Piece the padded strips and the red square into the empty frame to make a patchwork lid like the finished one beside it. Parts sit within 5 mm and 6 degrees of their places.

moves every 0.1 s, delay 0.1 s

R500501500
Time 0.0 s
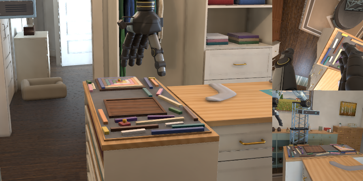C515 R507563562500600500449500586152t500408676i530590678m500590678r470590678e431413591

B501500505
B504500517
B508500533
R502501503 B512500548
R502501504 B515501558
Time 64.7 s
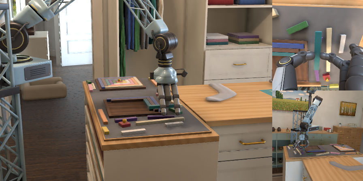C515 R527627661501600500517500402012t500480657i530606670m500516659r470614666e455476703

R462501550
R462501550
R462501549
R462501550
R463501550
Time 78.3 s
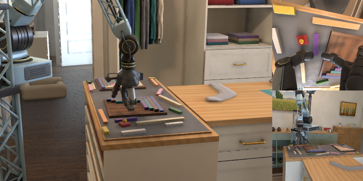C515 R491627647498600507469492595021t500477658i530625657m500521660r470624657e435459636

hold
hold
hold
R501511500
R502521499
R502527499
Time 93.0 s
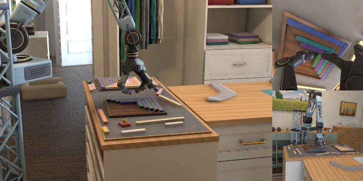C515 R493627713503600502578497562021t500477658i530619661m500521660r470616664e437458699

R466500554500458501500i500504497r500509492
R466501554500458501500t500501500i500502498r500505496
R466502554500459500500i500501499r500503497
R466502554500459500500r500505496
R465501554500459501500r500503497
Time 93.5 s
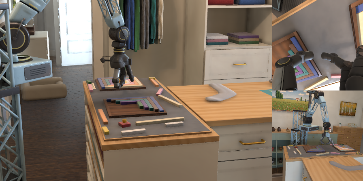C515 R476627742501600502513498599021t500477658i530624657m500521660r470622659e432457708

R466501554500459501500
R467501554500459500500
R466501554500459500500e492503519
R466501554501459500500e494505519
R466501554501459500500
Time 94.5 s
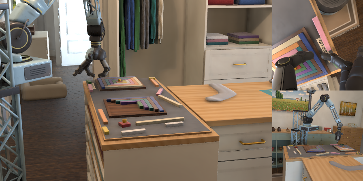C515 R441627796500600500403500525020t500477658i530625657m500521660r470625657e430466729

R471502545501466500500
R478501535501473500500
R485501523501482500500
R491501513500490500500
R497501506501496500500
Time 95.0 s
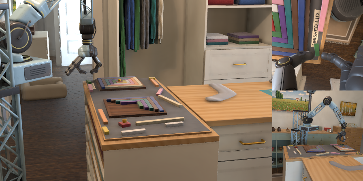C515 R428627817500600500405500468020t500477658i530625657m500521660r470625657e431475740

hold
R500501499
R500501500500500500500
R500501500
hold
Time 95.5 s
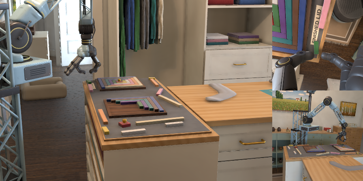C515 R427627819500600501406501466020t500477658i530625657m500521660r470625657e432475740

hold
hold
R499511505500498500500
R498520510500497500500
R497527512499496501500
R497526510500496500500
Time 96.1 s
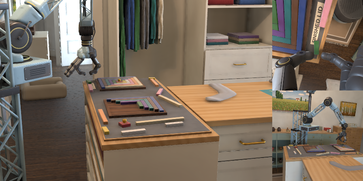C515 R427632821500600500407500463020t500477658i530625657m500521660r470625657e433480745

R499520505
R500513502
R500506500
hold
hold
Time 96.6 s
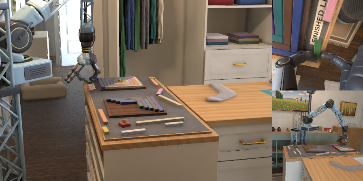C515 R426640823500600500408500460020t500477658i530625657m500521660r470625657e434484748

R500501500
Rt500502500m500498500
Rt500505500m500495500
hold
Rt500504500m500495500
Rt500504500m500495500
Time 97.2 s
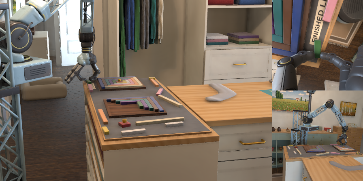C515 R426639823500600500408500460013t500481658i530625657m500517660r470625657e434484748

Rt500500499i500499501m500498499r500499501
R500501500t500501498i500494505m500496497r500493506
R500498500i500493506
R500493500t500503498i500493506m500495498r500493506
R500487500i500492506r500492506
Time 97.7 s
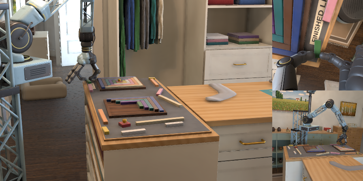C515 R426638823500600500408500460012t500480658i530619662m500516659r470619662e433483747

R501483499i500492506m500496499r500492506
R505481492500503500500i500493505r500493505
R510482482500508501500i500494504r500494504
R517486469500513501500
R524491459499517501500i500496502r500496502
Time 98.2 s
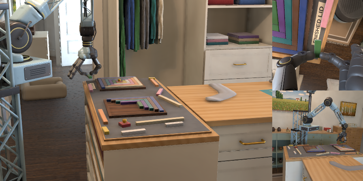C515 R430629816500600501405500470012t500481658i530609669m500516660r470609669e433475739

R529495449499521501500
R533497443499524500500i500497502r500497502
R534499440500525500500
R534501440500525501500
R534502440499524501500
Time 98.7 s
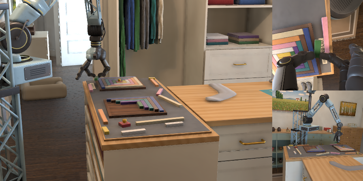C515 R447627787499600501401499512012t500481658i530606671m500516660r470606671e434465722

R535501440499524501500
R534501440499525500500
R534501440499525500500
R534501440499525500500
R535501441500525500500
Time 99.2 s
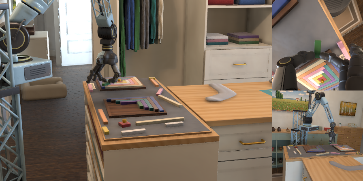C515 R465627756499600501416498554012t500481658i530605671m500516660r470605671e437459705

R534501440500525500500
R534501440500525500500
R534501441500524500500
R534501441500524500500
R534501441500525500500
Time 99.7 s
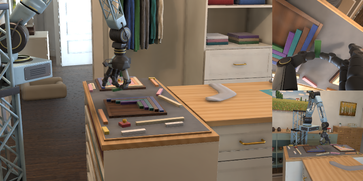C515 R483627724499600503448497586012t500481658i530605671m500516660r470605671e441458687

R533501441500524500500
R528501450500521500500
R522501460499516500500
R515501475499511500500
R509501486499506500500
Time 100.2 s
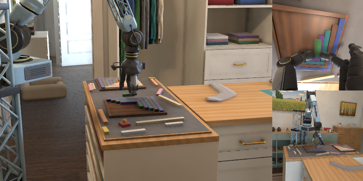C515 R496627702499600503479497598012t500481658i530605671m500516660r470605671e443459675

R503501493500503500500
R501501498
hold
hold
hold
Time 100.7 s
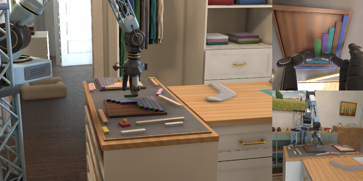C515 R497627699499600503483496598012t500481658i530605671m500516660r470605671e444460673

R499508501
R498514502
R498518502
R498516502
R499515501
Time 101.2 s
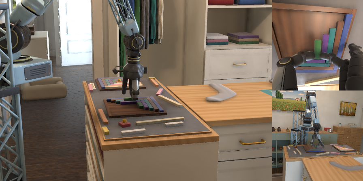C515 R496633700499600503483497598012t500481658i530605671m500516660r470605671e448463675

R501513501
R503509503
R504505506
R503503505
R501503502
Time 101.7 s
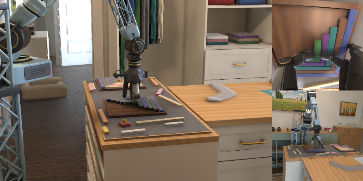C515 R498637701499600503483496598012t500481658i530605671m500516660r470605671e451466677

R499503500t500503499m500495497
hold
R500502500
hold
hold
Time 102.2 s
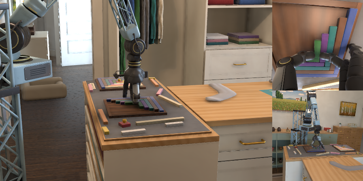C515 R498637702499600504483496598012t500480658i530605671m500516659r470605671e451466677

R500501500t500502499m500497499
R500500500t500501500m500499500
R500495500t500499500m500501500
R499489499
R498484492500499500500t500498500m500502500
R497482483500497500500t500496500i500508495m500505500r500508495
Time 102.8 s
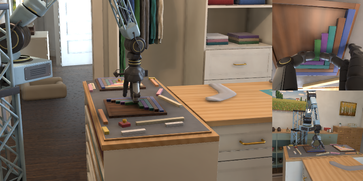C515 R498635702499600503483497598013t500480658i530605671m500516660r470605671e450465676

R497484471501496500500t500493499i500513491m500508500r500513491
R495489461501495500500t500491500i500514490m500510500r500514490
R493494451501494500500t500490500i500512491m500511501r500512491
R492498447501493501500t500493500i500508493r500508493
R491500443501493501500t500495500m500505500
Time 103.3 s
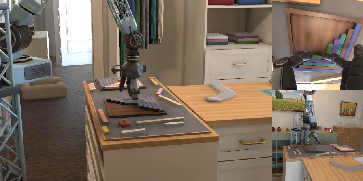C515 R495627682499600504474496596034t500470658i530621660m500528660r470621660e442459658

R491501443501492500500
R492501443501492500500i500502498r500502498
R492501444501493501500
R492501443501493501500
R492501445500493500500
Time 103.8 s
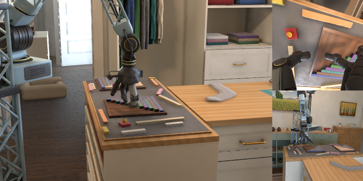C515 R491627655498600506462493592041t500467658i530624657m500531660r470624657e436459640

R493501452500494500500
R494502463500495501500
R496502476500497501500
R498501486500498500500
R499500494
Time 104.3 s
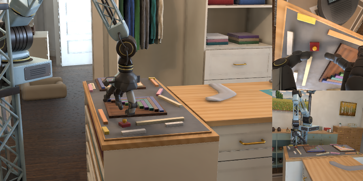C515 R487627632496600507452492587041t500466658i530625657m500531660r470624657e430461624

hold
hold
hold
hold
R500511500500501500500
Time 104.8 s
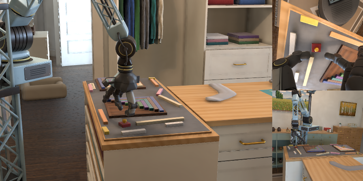C515 R487627631496600507452492587041t500466658i530625657m500531660r470624657e430461624

R500522500
R500528500
R501527500
R500521500
R500514500
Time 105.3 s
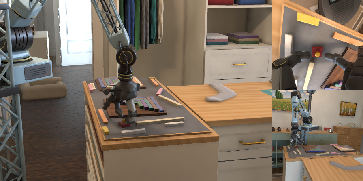C515 R487638631496600507452492588041t500466658i530625657m500531660r470624657e438468622

hold
R499502500
hold
R500501500
hold
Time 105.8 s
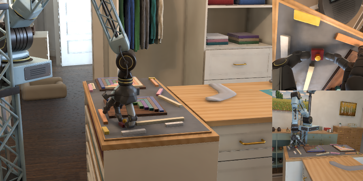C515 R487640631496600507452492588041t500466658i530625657m500531660r470624657e439469622

R500501500500501500500
Rt500505500m500497500
Rt500506500m500495500
Rt500506500
Rt500504500m500495500
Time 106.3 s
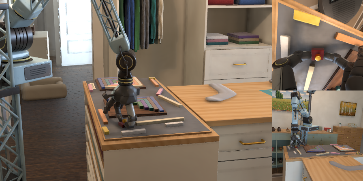C515 R487640631496600507453492588034t500471658i530625657m500528660r470624657e439469622

Rt500499500m500499500
Rt500500498i500496503m500496498r500496503
R500499500i500493506r500494505
R500496500t500503498i500493506m500495498r500492506
R500490500i500493506r500493505
R500485500i500492506r500493505
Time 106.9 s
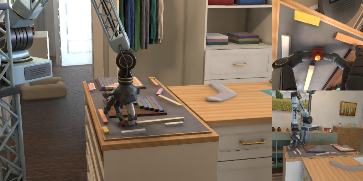C515 R487638631496600507453492588032t500471657i530618662m500526659r470618662e438468623

R500482505i500492506r500494504
R501481513500502500500i500492505r500495504
R504483524500504500500i500492505r500495504
R506487535500505501500
R507492545501507501500i500495503r500494504
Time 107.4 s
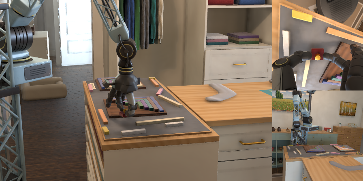C515 R489628640497600507457492590032t500471657i530606670m500526660r470610668e433461630

R508496553501508500500r500493504
R508498557501509500500
R508500559501509501500
R509501558501509501500
R509501558501508500500
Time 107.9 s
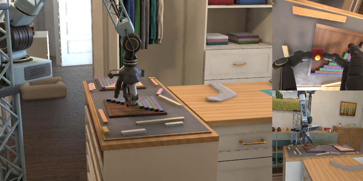C515 R493627669497600509473491596032t500471657i530604672m500526660r470603672e440459647

R507501553502507500500
R506501544502506500500
R505501531501505500500
R503501520501503500500
R501501510501502500500
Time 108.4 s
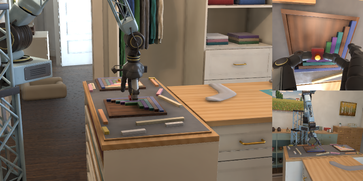C515 R496627689498599510482489598032t500471657i530604672m500526660r470603672e443460659

R500501503
hold
hold
hold
hold
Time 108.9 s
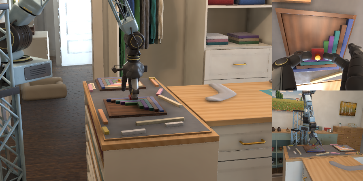C515 R496627691498599511483489598032t500471657i530604672m500526660r470603672e444460660

R500507501
R499514502500499500500
R499518502
R499517501
R499515501
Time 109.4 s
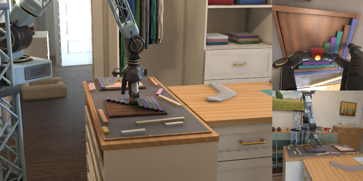C515 R496632692498599511482489598032t500471657i530604672m500526660r470603672e447463660

R500512501500500499500
R502508504
R504504506
R503503505
R501503502
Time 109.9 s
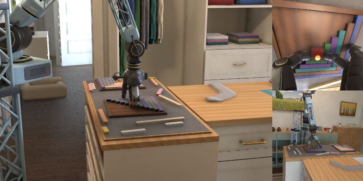C515 R497637694498599511482489598032t500471657i530604672m500526660r470603672e451467662

hold
hold
Rt500502500
R500499500t500501500m500499500
R500490500t500499500m500501500
R500482501
